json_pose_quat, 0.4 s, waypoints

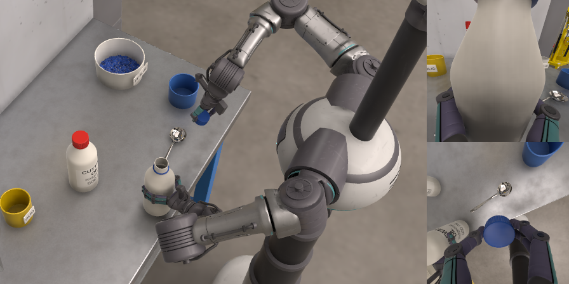R 330 -54 176, 23 4 -97, -36 -93 -12, 28, tips 0 -19 95, 8 19 96, -8 21 96. L 350 125 103, 97 -25 -7, -25 -97 0, 55, tips 0 32 95, 8 -34 96, -8 -34 97. Camera 32 814 1335, 17 -57 -81, -89 -44 13
{"right": {"position": [0.330, -0.054, 0.176], "rotation": [0.041, -0.975, 0.189, -0.112], "gripper": 0.028, "thumb": [0.000, -0.019, 0.095], "index": [0.008, 0.019, 0.096], "middle": [-0.008, 0.021, 0.096]}, "left": {"position": [0.350, 0.125, 0.103], "rotation": [0.084, 0.726, -0.092, 0.676], "gripper": 0.055, "thumb": [0.000, 0.032, 0.095], "index": [0.008, -0.034, 0.096], "middle": [-0.008, -0.034, 0.097]}}

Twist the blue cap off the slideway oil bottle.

{"right": {"position": [0.367, -0.133, 0.140], "rotation": [0.021, -0.980, 0.115, -0.160], "gripper": 0.014, "thumb": [0.000, 0.016, 0.071], "index": [0.008, -0.010, 0.081], "middle": [-0.008, -0.011, 0.080]}, "left": {"position": [0.361, 0.144, 0.096], "rotation": [0.089, 0.725, -0.098, 0.676], "gripper": 0.041, "thumb": [0.000, -0.008, 0.079], "index": [0.008, 0.004, 0.086], "middle": [-0.008, 0.003, 0.087]}}
